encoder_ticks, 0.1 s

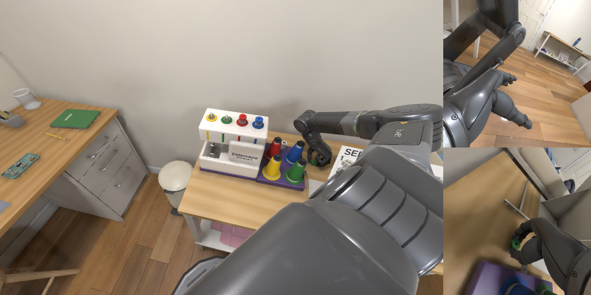R joints 7 82 -42 75 71 -86 139, 173 -665 780, -7 12 -99, -84 -55 0, 19, tips 16 31 123, 23 65 125, 6 65 125, -10 40 61, -21 40 55. L joints -2 18 -26 31 41 -94 -107, -83 334 540, -77 44 -47, 51 86 -3, 96, tips 15 12 123, 21 -106 124, 4 -106 125, -13 -107 122, -28 -104 102. Torso joints 331. Base. Head -37 49. Camera 59 -50 1419, 51 -40 -76, -61 -80 1
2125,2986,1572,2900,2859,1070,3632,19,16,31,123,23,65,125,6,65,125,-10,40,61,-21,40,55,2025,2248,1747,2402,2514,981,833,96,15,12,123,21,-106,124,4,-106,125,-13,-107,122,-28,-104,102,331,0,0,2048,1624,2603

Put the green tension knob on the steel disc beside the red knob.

2105,3069,1572,2989,2892,1084,3627,4,16,47,118,23,56,123,6,55,121,-10,40,58,-21,40,54,2026,2248,1747,2401,2514,981,832,96,15,12,123,21,-106,124,4,-106,125,-13,-107,122,-28,-104,102,331,0,0,2048,1624,2603
